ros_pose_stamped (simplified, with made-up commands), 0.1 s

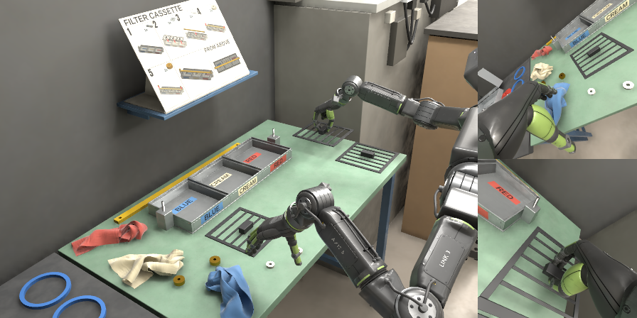R 643 -426 78, 0 0 -100, 100 -9 0, 19, tips 16 31 124, 24 64 125, 7 65 125, -10 42 56, -22 42 51. L 424 410 131, 0 0 -100, -100 0 0, 96, tips 15 12 123, 21 -106 124, 4 -106 125, -13 -107 122, -28 -104 102. Base. Camera -14 1237 915, 48 -74 -48, -85 -52 -5
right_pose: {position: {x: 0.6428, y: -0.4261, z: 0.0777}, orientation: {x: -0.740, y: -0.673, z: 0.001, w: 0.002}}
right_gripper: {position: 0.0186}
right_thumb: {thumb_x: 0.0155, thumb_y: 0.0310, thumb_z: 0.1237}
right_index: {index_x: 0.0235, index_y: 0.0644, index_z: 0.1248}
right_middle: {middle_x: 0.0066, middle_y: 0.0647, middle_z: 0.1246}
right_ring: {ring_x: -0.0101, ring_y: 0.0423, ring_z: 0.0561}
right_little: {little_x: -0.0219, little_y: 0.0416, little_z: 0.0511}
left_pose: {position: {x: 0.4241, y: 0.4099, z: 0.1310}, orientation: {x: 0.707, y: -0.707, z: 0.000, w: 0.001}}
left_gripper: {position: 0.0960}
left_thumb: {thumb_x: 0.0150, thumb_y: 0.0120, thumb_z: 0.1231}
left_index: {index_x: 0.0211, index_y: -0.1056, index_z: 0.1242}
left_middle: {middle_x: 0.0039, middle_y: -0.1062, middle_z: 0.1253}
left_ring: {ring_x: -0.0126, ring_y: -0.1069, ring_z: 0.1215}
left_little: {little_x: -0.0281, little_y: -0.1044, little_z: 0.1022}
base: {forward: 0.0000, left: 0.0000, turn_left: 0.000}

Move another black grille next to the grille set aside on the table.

right_pose: {position: {x: 0.6436, y: -0.4284, z: 0.0586}, orientation: {x: -0.741, y: -0.671, z: 0.002, w: 0.000}}
right_gripper: {position: 0.0040}
right_thumb: {thumb_x: 0.0163, thumb_y: 0.0360, thumb_z: 0.1222}
right_index: {index_x: 0.0226, index_y: 0.0616, index_z: 0.1241}
right_middle: {middle_x: 0.0065, middle_y: 0.0620, middle_z: 0.1237}
right_ring: {ring_x: -0.0106, ring_y: 0.0419, ring_z: 0.0567}
right_little: {little_x: -0.0213, little_y: 0.0408, little_z: 0.0517}
left_pose: {position: {x: 0.4239, y: 0.4101, z: 0.1309}, orientation: {x: 0.707, y: -0.707, z: 0.000, w: 0.001}}
